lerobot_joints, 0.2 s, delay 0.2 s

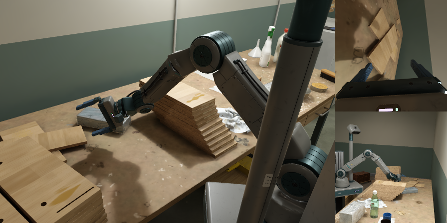R joints -55 46 0 94 -65 -42 131, 356 656 101, -9 92 -39, -1 39 92, 110. Torso joints 442. Camera -484 320 655, 86 4 -50, 7 -100 4
{"j1.pos": -55.0, "j2.pos": 45.5, "j3.pos": -0.2, "j4.pos": 94.4, "j5.pos": -64.7, "j6.pos": -42.0, "j7.pos": 130.9, "grip.pos": 100, "t1.pos": 441.9}

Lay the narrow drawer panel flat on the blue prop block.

{"j1.pos": -54.9, "j2.pos": 45.9, "j3.pos": -0.2, "j4.pos": 92.9, "j5.pos": -70.8, "j6.pos": -42.5, "j7.pos": 133.5, "grip.pos": 100, "t1.pos": 441.9}
